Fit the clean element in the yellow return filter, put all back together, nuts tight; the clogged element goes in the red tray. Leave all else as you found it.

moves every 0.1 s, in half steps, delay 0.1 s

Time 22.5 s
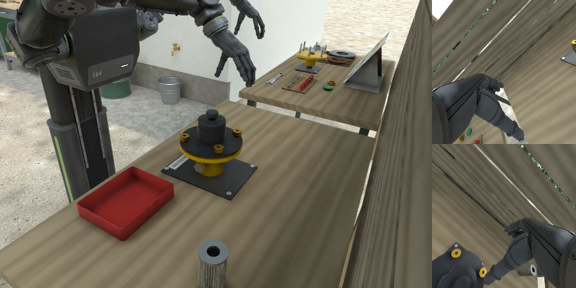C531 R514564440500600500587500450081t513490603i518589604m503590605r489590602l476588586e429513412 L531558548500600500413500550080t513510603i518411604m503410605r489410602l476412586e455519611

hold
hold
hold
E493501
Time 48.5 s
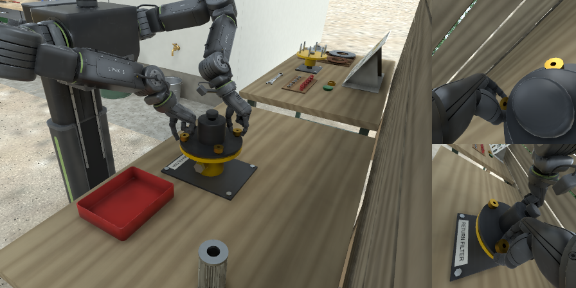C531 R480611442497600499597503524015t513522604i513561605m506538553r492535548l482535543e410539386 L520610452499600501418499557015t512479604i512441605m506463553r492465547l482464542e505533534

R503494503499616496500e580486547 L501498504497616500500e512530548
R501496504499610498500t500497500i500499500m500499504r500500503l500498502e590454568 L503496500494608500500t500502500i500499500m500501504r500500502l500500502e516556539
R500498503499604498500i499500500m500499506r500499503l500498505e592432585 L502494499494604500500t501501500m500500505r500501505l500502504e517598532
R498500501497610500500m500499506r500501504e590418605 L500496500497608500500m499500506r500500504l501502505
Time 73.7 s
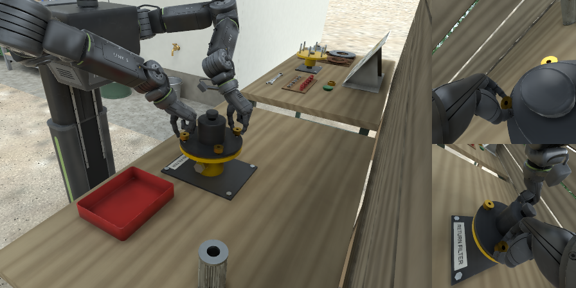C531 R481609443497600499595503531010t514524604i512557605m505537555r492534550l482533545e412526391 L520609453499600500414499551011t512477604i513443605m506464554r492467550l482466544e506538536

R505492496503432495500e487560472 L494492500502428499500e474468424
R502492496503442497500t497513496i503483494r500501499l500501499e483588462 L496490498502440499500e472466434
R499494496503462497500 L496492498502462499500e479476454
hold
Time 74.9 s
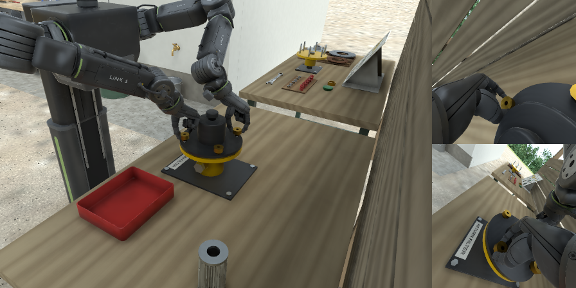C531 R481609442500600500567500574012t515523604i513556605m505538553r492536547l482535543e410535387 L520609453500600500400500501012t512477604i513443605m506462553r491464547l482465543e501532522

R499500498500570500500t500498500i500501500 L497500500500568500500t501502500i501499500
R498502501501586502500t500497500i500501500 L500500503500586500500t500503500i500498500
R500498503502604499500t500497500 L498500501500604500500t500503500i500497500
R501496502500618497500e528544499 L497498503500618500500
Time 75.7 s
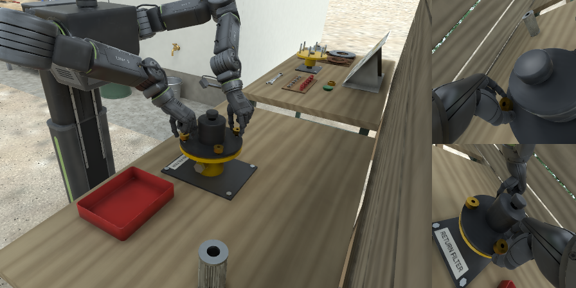C531 R481610442499600501598501478018t515519604i513560605m505538553r492535548l482535543e417535390 L519610453499600502452498587019t512482604i513438606m506463555r491466549l481466544e506534541

R498498501497610500500t499499500m500499505e589428603 L503496500497608500500m500500505r500500502l501501503
R497498500498618501500t498499500i499501500m500498506r500499505l500499504e588414630 L500496500497618503500l501501503
R498498501498628501500i499501501m500499506l500499503e580414648 L497498500496630501500m500501503r500500502l500500503
R497496500496634501500m500500505r500499503l501499505e568424655 L496498501497636503500r500500502
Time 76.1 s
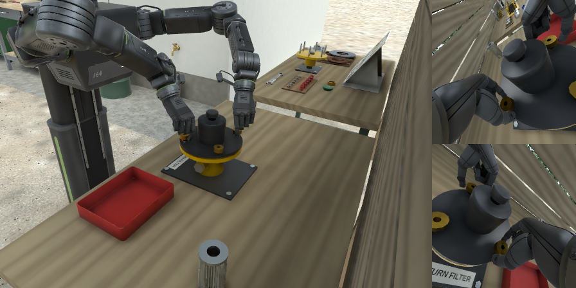C531 R481610442500600501564501423018t514518604i513560605m505537557r492535550l482534544e431526406 L520610453501600503513497599019t512482604i513439606m506463561r492466552l482467548e508546544

R497496500497620500500t499504500i500496500r500500504l501499504e550456626 L494498500496620501500t500495500i499505500r500500503
R497494500497588500500i500494500 L493496498497588503500r500500502
R497496500500528500500t499504500m500500501 L493498498498528501500t500495500i500506500
R497496500500456500500t500500501i500499500 L494498500500456500500t501499499i501504499e507488536
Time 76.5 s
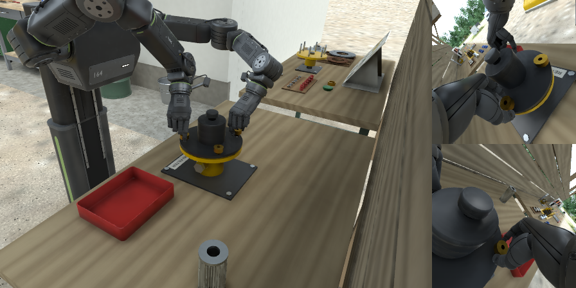C531 R481610442500600500500500400015t513520604i513558605m505536562r492534555l482533550e440516427 L520609453500600500574500567014t512479604i512441606m506464562r492466555l482467550e507556532

R497496500500400500500t501507498i501494498r500500499e466484455 L496496501502400499500t501492498i502508498m500500499r500500499l501500499
R495496504500372500500t502513497i502488497m500500498r500500497l500500498e449508404 L497496503500370497500t502485496i502513496m500500497r500500497l501500498
R496496501500370500500t501517495i502485495m500500497e441526385 L496494501499370498500t502484495i502515495
R496496501500382500500t500514496 L493494498497382500500t503485496i502517495m500500497l501500498e489392520
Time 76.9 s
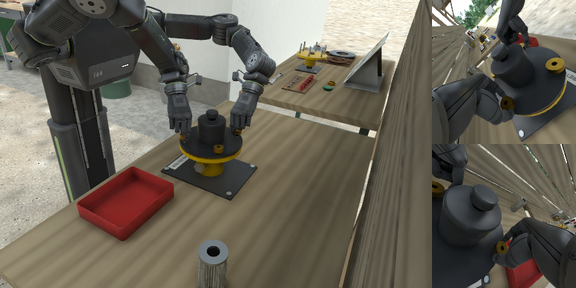C531 R481609442500600500540500408012t514522604i513556605m506536562r492534555l482533550e436514421 L521610453501600502541498591011t512477604i513443605m506464561r492466554l482467549e508551541

R497496500502394499500t500515496i503483495m500500497r500500498l501500498e434534401 L494494500496396501500m500500497r500500498l501500498
R496496501502400499500r500500498e426554395 L494494502496404501500r500500498e478408471
R496494501502400499500m500500497r500500498l501500498e417572392 L493494504497404500500t503483495i501515495m500500497r500500498l500500498e487460479
R496496498500400497500i502484495r500500498l500500498e419570409 L494494500499400498500e499500480
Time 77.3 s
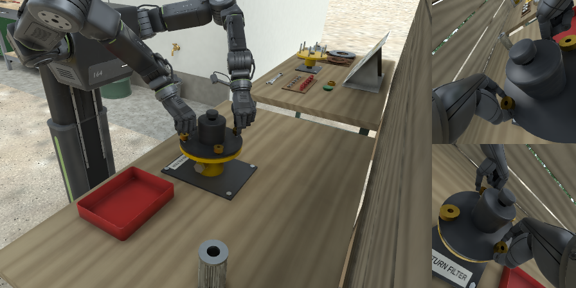C531 R481609442499600500588501453011t513522604i514555605m506536558r492534552l483533547e425520403 L520609453500600501476499597011t512478604i513444605m506464557r492466552l483467547e505533542

R497496500500390500500e422554428 L496494498497388497500t503485495i502516495m500500497r500500498l500500498
R496496501500376500500m500500497r500500498l500500498 L497492500497376497500
R496496501502382499500 L497492500497382497500
R497494500505404496500e497452518 L497494500499402496500t501485496m500499499r500499498l500499499e484496426
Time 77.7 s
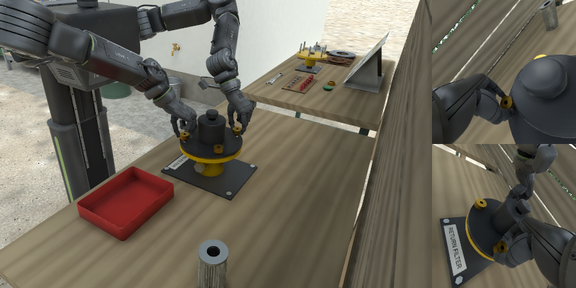C531 R481609442498600499599502515011t513523604i514556605m506536555r492534550l483533545e413529390 L520609453499600501423498564011t513477604i512443605m506464554r492466550l482467545e505533537

R502492499503424495500t501513496m500501499r499501499l500501499e498496501 L497494500500420497500
R503492500502434496500e489558472 L497496503502430499500e479490433
R500494500502444499500e485586461 L496496501502444499500e479492442
R497494500503464500500 L497498500502464499500
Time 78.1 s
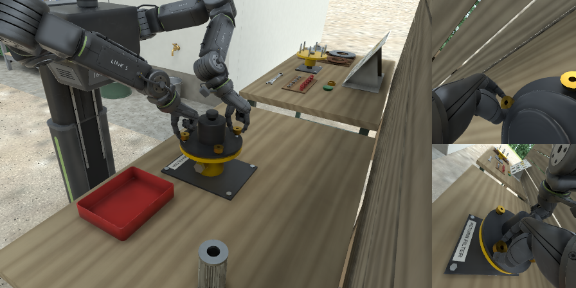C531 R481609442500600499578501563011t514523604i514556605m506537553r492535548l482534544e411527390 L520608453499600499401499516011t514477604i512443605m506463553r492466548l482466544e502532526

Rr500501499l500501499
hold
hold
L497498503
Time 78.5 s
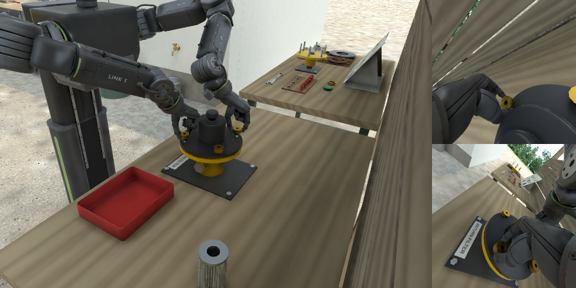C531 R481608441500600500567500574012t513522604i514555605m506537553r491535548l482535543e409535387 L520608452500600500400500500011t513477604i512443605m506463553r492466548l482466544e500531521

hold
hold
R498490501 L497490503
R502482496 L498480507500504500500
R512476477500506500500 L502476524500516500500
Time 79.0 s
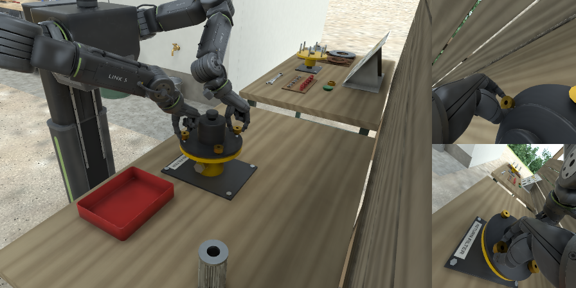C531 R481608442500600500567500574012t513522604i514555605m506537553r491536547l482535543e409535387 L520608452500600500400500500011t514477604i512443605m506463553r492466548l482466544e500531521

R526476451500510500500 L509476545500530500500t499485495m500499499r499499499l500499499e512478566
R544484422500518500500 L515484569500546500500e517478599
R556492402500522500500 L515494585500558500500e520496628
R561500390499524498500 L516506589500566500500e521522643
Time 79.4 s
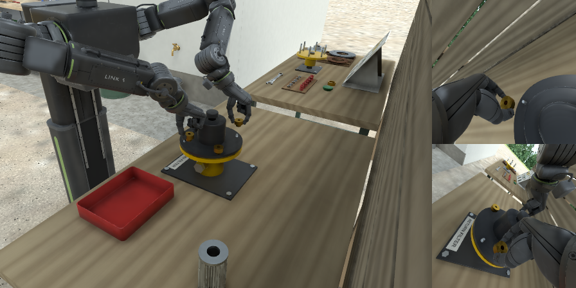C531 R486604432500600501572500569012t513522604i514555605m506537553r491536547l482535543e407536386 L522604460500600500402500520011t512477604i512443605m506462552r491465547l482465543e502527531

R559506388499526498500 L518518585500568500500e516546642
R544530398499528498500 L519544568500568500500e512566619
R528560410499530498500 L522570550500568500500e509578593
R511590424497532500500 L524590537500568500500e507582563
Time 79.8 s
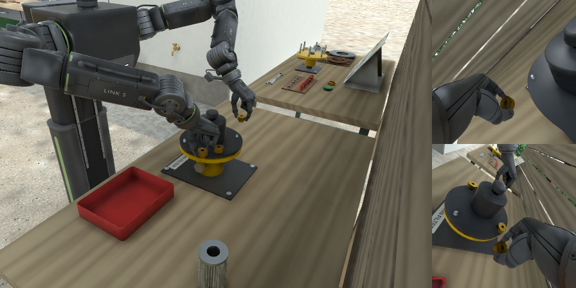C531 R496607414500600501582499557012t513522604i514555605m506537553r491536547l482535543e408541385 L525609473500600500417500557012t512477604i512443605m506462552r491465547l482465543e505533555

R501610433497534500500 L525598532500568500500e504576544
R494618444497532500500t502514496r500501499 L522602529499562498500e502570530
R492616454499528498500 L519602526497554500500e502566514
R494600471499518498500 L513592518497538500500e506558498
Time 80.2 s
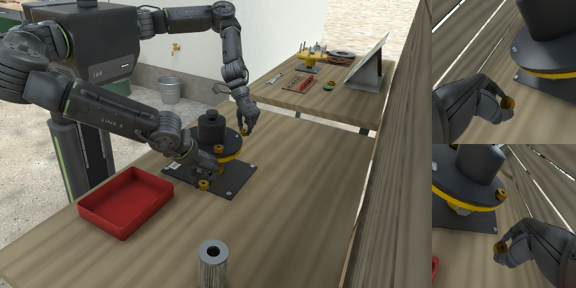C531 R497623403500600501590500543012t513522604i514555605m506537553r492536547l482535543e410548385 L529624478500600501442499581012t512477604i512443605m506462552r491465547l482465543e506546564

R494582484499510498500 L506578510500522500500
R498554494 L501554504
R497532500 L498534501
R497514503
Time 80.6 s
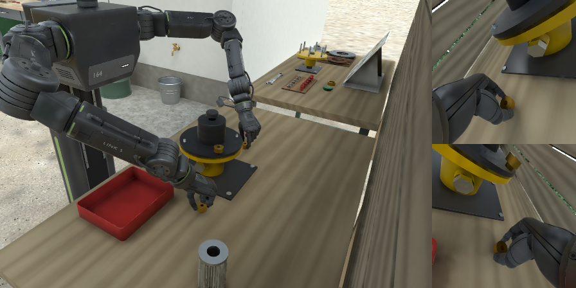C531 R497639399500600500594500535012t513522604i514555605m506537553r492536547l482535542e411556385 L531639480500600500457499590012t512477604i512443605m506462552r491465547l482465543e506554564

hold
L497500500499500498500
Lt502485496r500499500
hold
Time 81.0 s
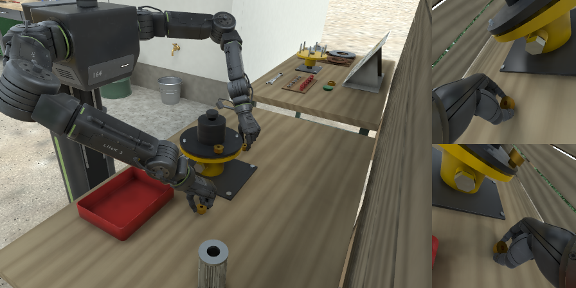C531 R496640399501600500594499535012t513522604i514555605m506537553r492536547l482535542e412557386 L531640480500600500457500590012t512477604i512443605m506462552r491465547l482465543e506556563

Rt502516496
Rt501508498i500492497 Lt500492498i501508498
Rt500499500i500499500 L498498501t499500500i500500501r500501500
R498500501i500501500 Lt499501500i500499500
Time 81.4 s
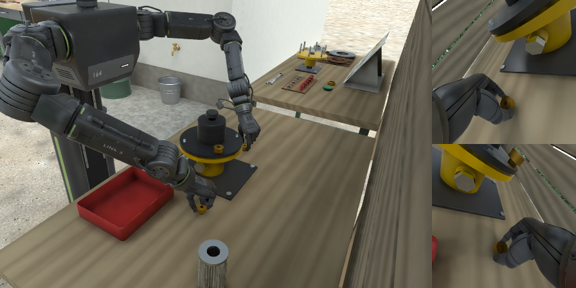C531 R497640399501600500594499535012t513522604i513555605m506537553r492536547l482535542e412557386 L531640480500600500457500590012t513477604i512443605m506462552r491464547l482465543e506556563

Rt500498500i501501500 Lt499502500i500499500
R498492501t500498500i501502500 L496490501t500502500i500498499
R497480503500502500500t500498500i500503500 L496478501t500503500i500498500
R498458504500508500500t500496500i500506500m500499503r500499503l500499502 L492452499500506500500t500505500i500496500m500501504r500500502l500500502e499478511
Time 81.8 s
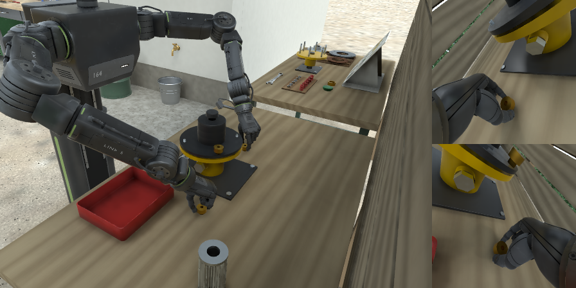C531 R497640399500600500594500535016t513519604i514557605m506537553r492536547l482535542e412557386 L531640480500600500457500590015t512479604i512441605m506462552r491465547l482465543e506556563

R501438510500520500500i499505500m500500505l500498504e499448498 L482426497500516500500t501504500m500501505r500501503l500501502e495464515
R503422519500534500500m500500505r500498506l500499503e504424505 L467400492500530500500m500500505r500502504l501502505e493452519
R504416526501548502500m500500505r500500504l501499505e510416512 L453384488500542500500m500500505r500501505l500501503
R506414532501558502500m500500505r500500503e503432510 L443374486500550500500t500501500m500500504
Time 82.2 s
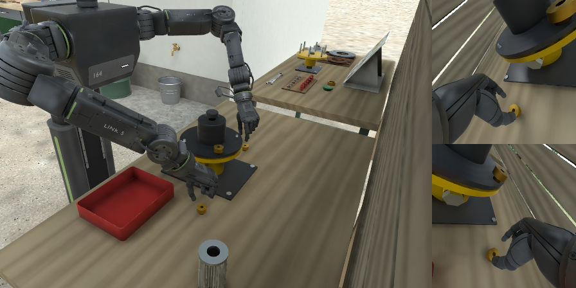C531 R497631400500600500597500526022t513516604i513563605m506537557r492535550l482533546e411549385 L528629480500600500464500593021t512484604i512437605m506463557r491466550l482466545e506550566

R509416532500566500500r500500502e500462506 L436372484501556502500m499501504r500499503l500500501
R512416532499570498500e498488501 L426384479501556502500r500500502l500500501
R512414529499572496500r500500501l500500501e507490505 L416406470500556503500
R510416531500570497500r500500501 L404436462498550501500m500500501r500500501l500500501
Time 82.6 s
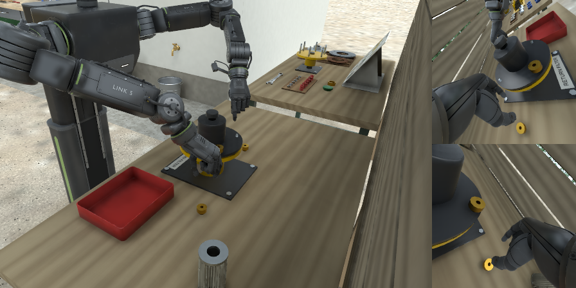C531 R499615407499600500599501485022t513515604i513563605m506537562r492535554l482533549e411540386 L517606476501600500498500600021t513484604i512437605m505464562r492466555l482467548e504542569

R512420535500570497500 L394468457498546501500l501500501
R514434544500570500500r500499501 L398488458501538502500l501500501
R517452557500570500500e572460556 L417498465501528502500
R521472567500568500500e587466570 L445502479500518500500l500500501
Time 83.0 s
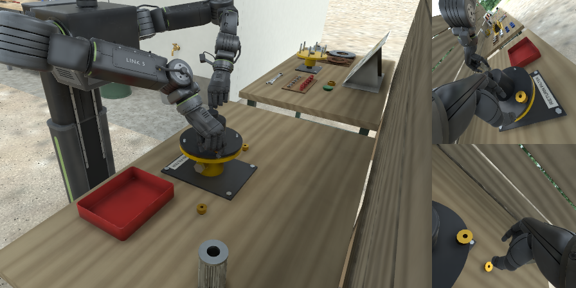C531 R501603413501600500584500446022t513515604i513563605m506537562r492534555l482533550e416536390 L500600469500600500524500597021t513484604i512437605m505464562r492466555l482467549e505539564

R523488575498564501500e592464585 L470502489
R520498572498556501500e584468589
R516500558500544500500e566468580
R509500538500528500500e542476558
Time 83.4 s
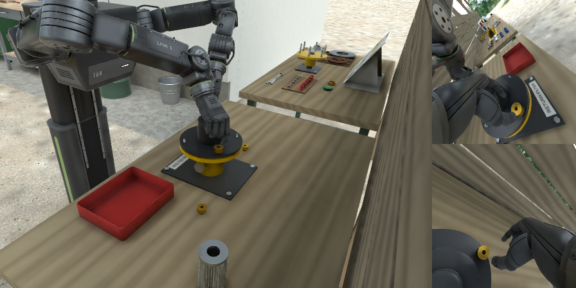C531 R505600423500600500562500421022t513515604i513563605m506537562r492534555l482533550e430529403 L495601467501600500529500596021t513484604i512437605m505464562r492466555l482467550e506539560

hold
hold
hold
hold
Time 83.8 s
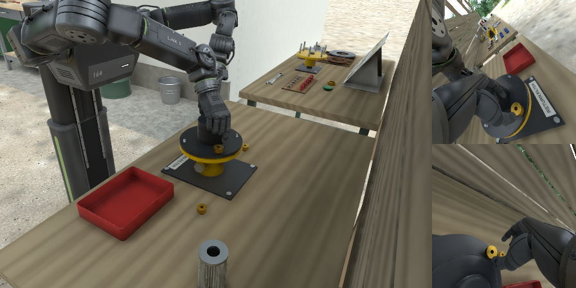C531 R506601428500600500552500414022t513515604i513563605m506537562r492534555l482533550e435526410 L495601467500600500529500596021t513484604i512437605m505464562r492466555l482467550e506539560

hold
R497512500 L498510501
R497526500 L498524501
R497540500 L498540501
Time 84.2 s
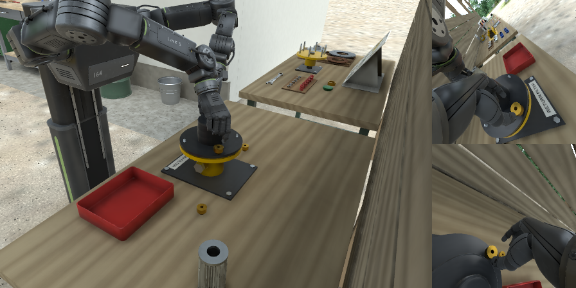C531 R506602428500600500552500414022t513515604i513563605m506537562r492534555l482533550e435526410 L495602467500600500529500596021t513484604i512437605m505464562r492466555l482467550e506539560

R499546498t500503500i500498500 L498548501t500498500i500504500
R499542498t500505500i500495500 L497542500t500496500i500506500
R497532500 L497530500t500496500e503512492
Rt500504500i500495500 L496518501500500500500t500496500i500506500e502506493
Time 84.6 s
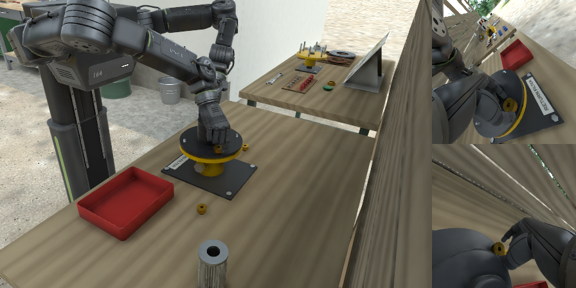C531 R506609428500600500552500414017t513519604i513560605m506537562r492534555l482533550e437530410 L495609467500600500529500596017t513482604i512440606m505464562r492466555l482467550e506543559

R496506501499496498500t500504500i500496500 L496508501500494500500t500497500e500496494
R497500500499466498500t499500500i500499500e484494485 L497502503500464500500t500497500e497482497
R497500500500430500500t500509498i501490498m500500499r500500499l500500499 L497500503503430500500t500501500e498498504
R497500500500400500500t502519494i503481493m500500497r500500497l500500498 L496500501502402499500t501491498i502513497m500500499r500500499e502528509
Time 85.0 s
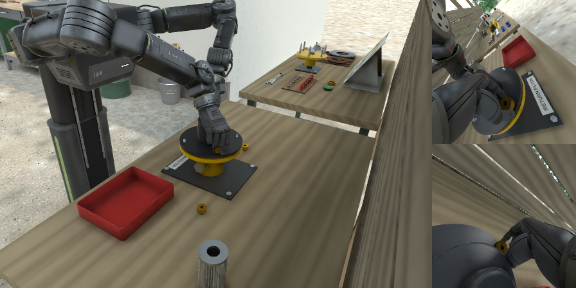C531 R506611428500600500561500420014t513521605i513557605m506537562r492534555l482533550e437531409 L495611467500600501518499598013t513479604i512442606m505464562r492466555l482467550e506542559

R496498501500380500500t503526491i504476490e436520429 L496498498500380500500t502482494i504523492m500500497r500500497l500500498
R496498501502372499500t502524491m500500497l501500498 L500496497496370498500t502476491i505529488l501500498
R496498501502376499500t501525491i502475490m500500497r500500498l501501498e442534439 L502496499495372497500t502479493i504527489m500500497e509518440
R496498501502382499500t503524491i499475489r500500498 L500496500495380497500m500500497r500500498l501499498e506490415
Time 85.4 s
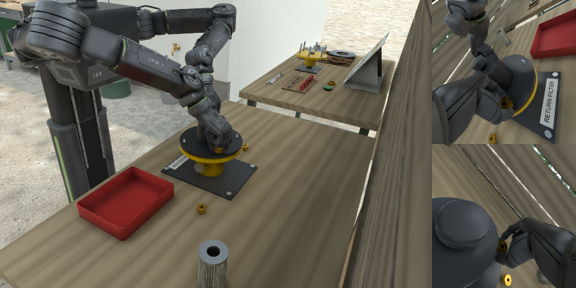C531 R506611428499600500597501477010t511524604i519555605m506537559r492534552l482533547e427532399 L495611467499600502453498588010t512477604i514444606m505464560r492466553l482467548e507547558

R497498500502392499500t505524491m500500497r500500498l500500498 L498496501497390497500t503480493i503524490r500500498e499458398
R499498498500398497500t506523491r500500498l500500498 L498496501499398498500t503482494i501521492m500500497r500500498l500500498e486428385
R499498498502400496500t505522492i503476491m500500498r500500498 L498498501502400499500t502485495i501519493r500500498l500500498e468398374
R497498500502388499500t503521492i503477491m500500498r500500498l500500498 L497498503502388499500t501487497i503517495m500500497r500500498e444380358
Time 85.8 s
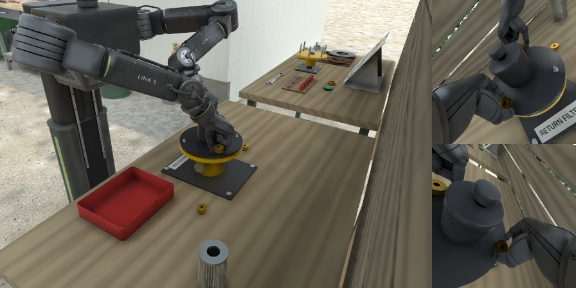C531 R506611428498600499594502533010t513524604i514556605m506537556r492534550l482533545e421537393 L495611466499600500412499548010t514477604i512444605m505463557r492466551l482466546e507542542

R497498503503374500500t502521493m500500498r500501498l500501499 L498496504502374499500t501489497i503515496r500500498l500500498e422386351
R495498504506362500500t506523491i495474488m500501498l500501499 L498496504502362499500i502515496m500499498r500499498e414410360
R495498504507368499500t505518494i495475489 L498496504502368499500t501492498i501512497l500500499e415436380
R495498504506440498500t502507498i499491497m500500501 L497496503502442499500t499497499i500504499m500500501r500500501e434446430
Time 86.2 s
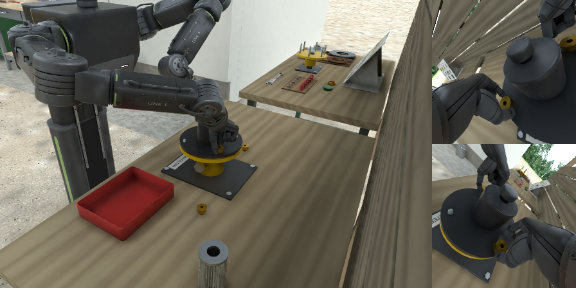C531 R506611427499600498542502591010t513525604i516557606m506538553r492535548l482534544e425553394 L495611467499600500405499470011t515477604i513444606m505463554r492466548l482466544e497523519

R497498503502530499500t498500500i507499500r500499501l500499500 L497496503500532500500t498500500i500499500l500500501
R494498502500600500500t497499500i506500500e441464453 L494498502500600500500t498500500i500498500e513478549
R494498502500628500500t498499500i504500500 L494498502500628500500t499501500i500498500e551510593
R497498505502624499500t500498500i502501500e463406482 L497498503500624500500t499502500i500498500e560526607
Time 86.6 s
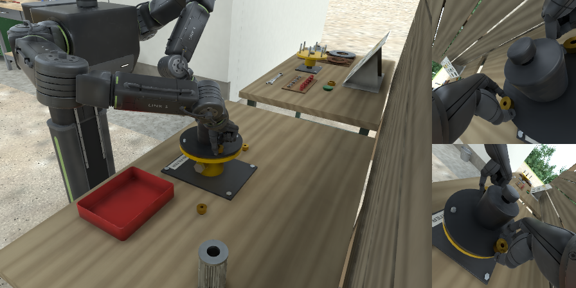C531 R506611427500600499556501583012t512523604i522558606m506537554r492534549l482533544e426554394 L495611467500600501401500486014t514479604i513441606m505463555r492466549l482466545e490515513

R500496506503610497500t500495500i498503500m500499502r500500501l500500501 L500498503498608501500t500504500i501497500m500500501l500500501e552530603
R498496504503596497500i497503500 L498498501497596500500i500498499m500500504r500500503l501501503e549540603
R493496504503590500500i497501500r500500501e515420532 L497498503497592500500t500502500m500500505e547556610
R493498504503592500500t501498500i496500500m500500503r500500503l501499502e512476516 L497498503497594500500t499501500m500500505r500500503l500501503e544568615
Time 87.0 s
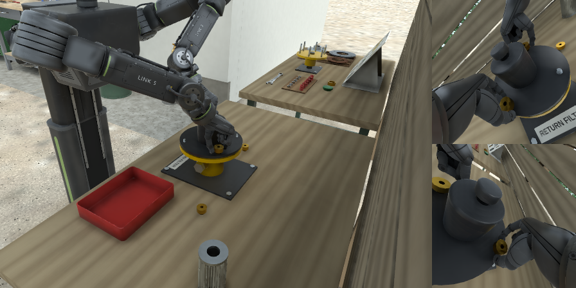C531 R506611427500600499595501532018t511519604i521561606m506536556r492534549l482533544e422536393 L495611466500600501412499548019t513482604i513438605m505463557r492466551l482467546e499520531

R497498503502598499500i496500500m500500505r500500503l501499504e514514507 L500500503500596500500i500501500m500500504r500500503l500500502e534572613
R503496500499610496500i495500500r500499503 L500500503500608500500i500501500r500500502e521560604
R504494499499624496500t501501500i495502499m500500504r499500504l500500504 L500502503501622502500t500499500r500500502l500500502e506526574
R503494500499618496500t500504500 L500498503497618503500t500496500i500504500
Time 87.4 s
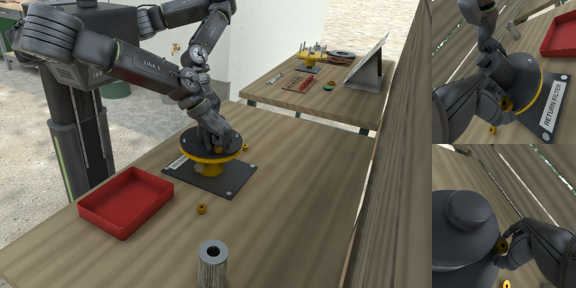C531 R506611428499600500597501474019t512517604i515561606m506536561r492533553l482532548e424534396 L495611467500600502455498589019t513483604i513438605m505464562r492466554l482467549e505530549

R498496501497602497500r500501502 L502494499494600502500e491474505
R496498501499586498500t500504500e552502551 L505492493493582501500t500496500i500501500e504514507
R496498501500570500500i500495500 L505494493494566500500t500497501i500499500e514556519
R498498501500524500500t502513497i502486498m500500498r500500498l500500498e518494521 L500496497497522500500t500499500i500504499e509532513
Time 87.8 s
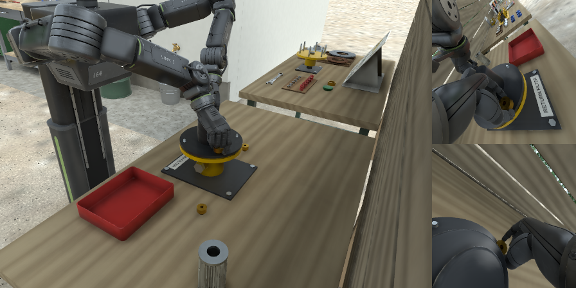C531 R506611428501600500565500424017t512520604i513563605m506536562r492534555l482532550e433534404 L495611467500600502512498599015t513479604i513440605m505463562r492466555l482467550e504529553

R500500503498472501500t503521493i503478494m500500497l501500498 L498498501498472501500t500489497i501513497m500500499r500500499l501500498e500502503
R499498498498434501500t503523491i503479492r500500497 L494500500500436500500t502481494i503521494m500500497r500500497e501502507
R496498498500408500500t504525491i503478492m500500497l501500498 L492500499500410500500t502479492i503523492
R497498500500388500500t503525491m500500497r500500498e443502446 L496498498499388498500t504478492i504524491m500500497l501500498
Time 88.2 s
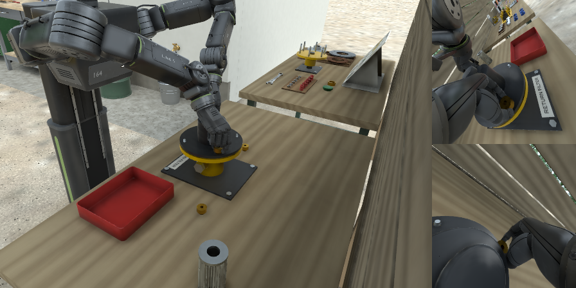C531 R506611428500600500576500435010t513523604i514556604m506536560r492534553l483532548e433533404 L495611467500600502498498600010t511476604i513442605m505463560r492466553l482467549e505532556

R497498500500378500500r500500498l500500498 L499496498496378498500t505477491i504525490m500500497r500500498
R496500501502382499500m500500497r500500498l500500498 L500496497495380497500t506478492r500500498l500500498
R497500500503388500500 L497496497497388497500m500500497r500500498l500500498e506510421
R499500498502396499500t505524491m500500497r500500498l500500498e475544471 L495496497499394498500t510477491r500500498l500500498e493470397
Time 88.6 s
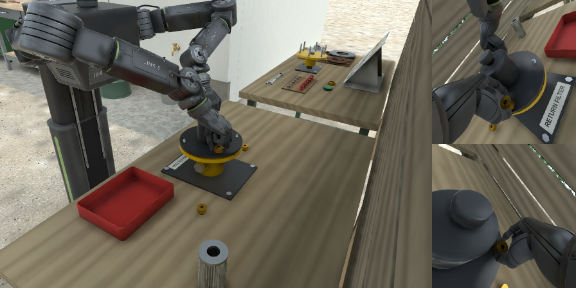C531 R506611428499600500600501497010t511524604i516557605m506536556r492533551l483533546e424533396 L495611467499600501435499576009t508475604i520445605m505463557r492466551l483467546e507539553

R500498500502400496500e478588466 L495496497500400497500e479442381
R499500498503400497500 L496498498500400497500t513476490i496523490m500500498r500500498l500499498e465428377
R499500498503388500500t506525490i501478491m500501499r500501498l500501499 L497498497502388499500e448420366
R497500500503372500500 L499498498502372499500t514476490m500499498r500499498e431422362
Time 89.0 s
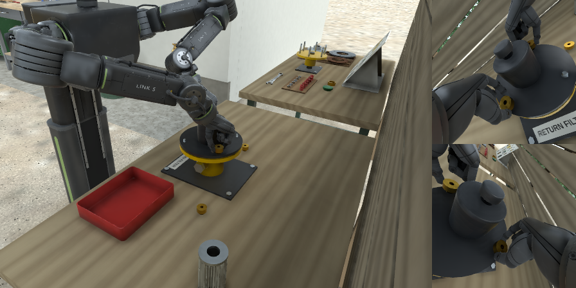C531 R506610428499600499588501547010t512524604i516556605m506536554r492533549l482533544e420543391 L495611467499600500406499533009t508475603i520445605m505463555r492466549l482467545e505533535

R497500503504362499500 L498496501503362497500e419432366
R495500504507364499500 L497496500503366497500t508476490i501523491l500499499e422452385
R495500504507402499500t504523491r499501499l500501499 L497496497502404499500e445472424
L499496496502448499500t502476491i503522492r499499499
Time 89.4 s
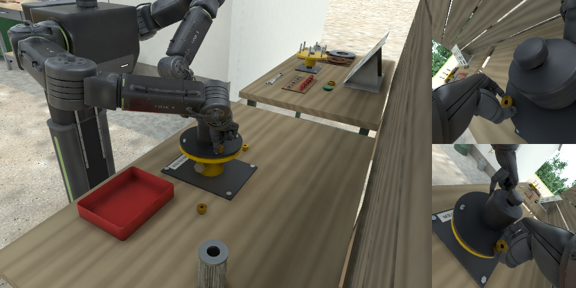C531 R506610427500600499523501597010t513525604i517557605m506537553r492534548l482534544e429556397 L495611467500600500412500452010t519476604i512444605m505462553r492466548l482466543e493521514

L499498498
hold
Lt501477491r500499500l500499500
Lt501478492
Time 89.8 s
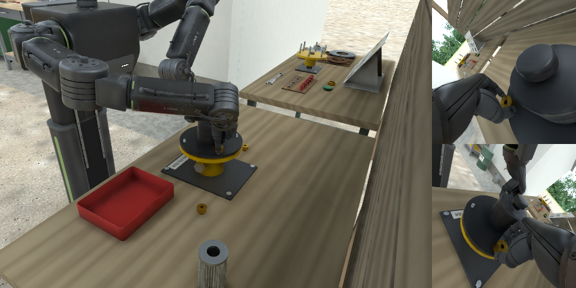C531 R506610427500600501509499600010t513525604i516557605m506537553r491535547l482535543e434558401 L495611467500600500420500440010t518476604i513443605m505462553r491465547l482465543e489519509

R498498501500500500500t506523491i500476491r500501500l500501500 L498498501
hold
Lt500479492
hold
Ri504477491
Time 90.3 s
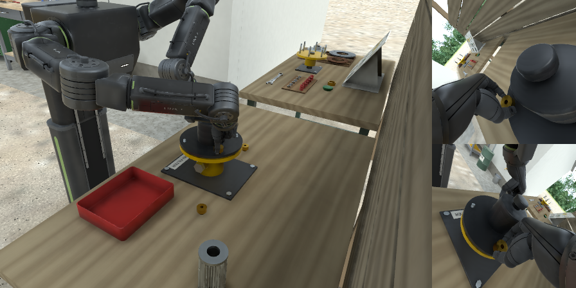C531 R506610428500600501509499600010t516524604i512557605m506537553r491536547l482535543e434558401 L495611467500600500420500440010t518476604i513443605m505462553r492464547l482464543e489519509

hold
Rt501523491
Lt499479492
R497498503500510500500t500517495i503483495 L498498501500510500500t498485495i502516495
R496500501498550501500t500505499i501495499 L500498500500550500500t500496499i501505499e493474514
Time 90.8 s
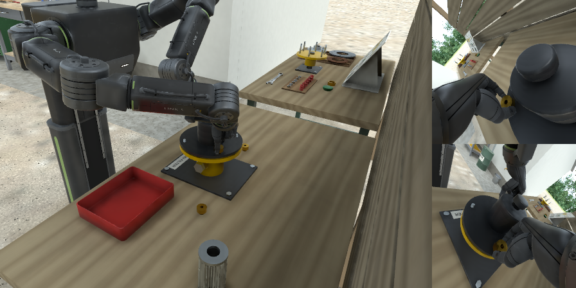C531 R506610428500600501509499600010t516524604i512557605m506537553r491536547l482535543e434558401 L495611467500600501420500440010t517476604i513443605m505462553r492464547l482464543e489519509

R496500501498594501500t500499500i500501500 L500498500500594500500t500501500i500499500
R496500501498626501500t501499500i500501500e424456439 L500498500500626500500t501501500e529484570
R496500501502636499500t501498500i500501500 L497498500500634500500t500501500i500498500e548502593
R498498504502626496500t501497500i500501500 L497500503498626501500t500502500i501498500e559522608
